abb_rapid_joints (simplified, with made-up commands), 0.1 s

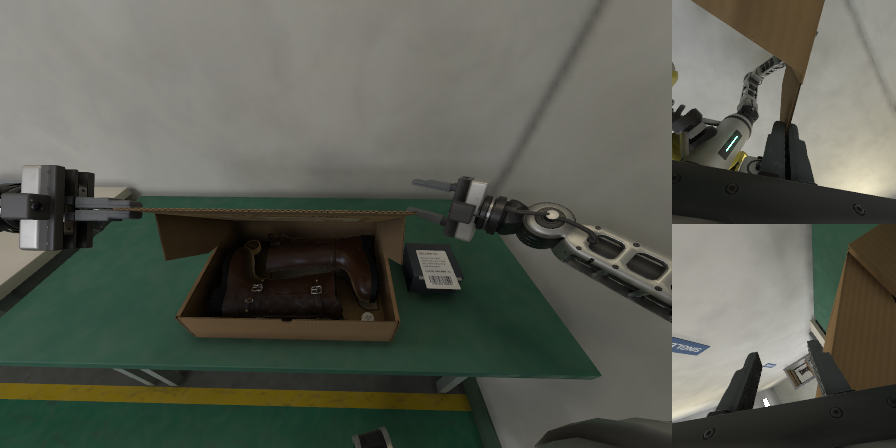R joints -14 67 5 118 -57 19 50, 469 -264 249, 76 64 -15, -32 15 -94, 50. L joints 52 60 -47 83 -19 88 49, 420 214 331, -23 -97 0, 66 -15 73, 2. Torso joints 405. Base. Head -12 42. Camera 121 -17 525, 73 -15 -67, -21 -98 0
T_ROB_R: MoveAbsJ [-14.3,67.3,4.7,118.1,-57.2,19.0,50.2], v10, fine, tool0;
T_ROB_R: g_MoveTo 50.3;
T_ROB_L: MoveAbsJ [51.6,60.0,-46.9,83.1,-19.4,88.1,48.7], v10, fine, tool0;
T_ROB_L: g_MoveTo 1.9;
Set_torso [404.6];
Set_base [0.0,0.0,0.0];
Set_head [-12.0,42.0];

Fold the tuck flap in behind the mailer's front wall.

T_ROB_R: MoveAbsJ [-18.9,62.4,15.1,118.4,-47.9,33.2,49.1], v500, fine, tool0;
T_ROB_L: MoveAbsJ [51.7,59.9,-47.0,82.9,-19.5,88.2,48.8], v10, fine, tool0;
T_ROB_L: g_MoveTo 0.0;
